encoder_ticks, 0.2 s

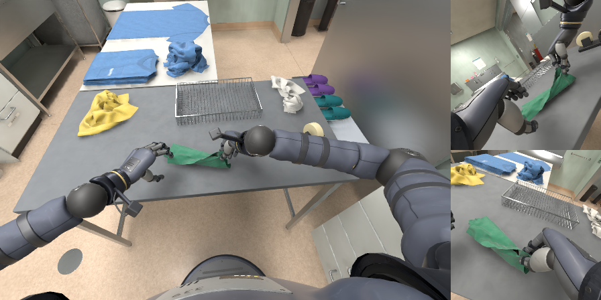R joints 53 37 -76 117 30 -70 89, 483 -34 904, -6 37 -93, 100 -4 -8, 0, tips 15 39 125, 20 52 126, 4 50 125, -13 47 122, -27 49 109. L joints 11 64 -45 130 3 -26 58, 448 150 927, 38 -35 -86, -76 41 -50, 59, tips 15 -9 124, 21 -80 125, 4 -86 125, -13 -87 122, -27 -88 109. Torso joints 737. Base. Head -6 54. Camera 123 -7 1438, 58 -6 -81, -10 -99 0
2646,2473,1188,3378,2394,1254,3060,0,15,39,125,20,52,126,4,50,125,-13,47,122,-27,49,109,2171,2775,1538,3525,2081,1754,2713,59,15,-9,124,21,-80,125,4,-86,125,-13,-87,122,-27,-88,109,737,0,0,2048,1982,2666

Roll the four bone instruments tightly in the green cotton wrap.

2652,2480,1196,3367,2421,1279,3039,0,18,66,113,19,37,120,5,44,122,-13,47,122,-27,49,109,2140,2742,1556,3530,2036,1728,2720,49,15,-14,125,21,-77,125,4,-78,125,-13,-80,122,-27,-79,110,737,0,0,2048,1980,2665
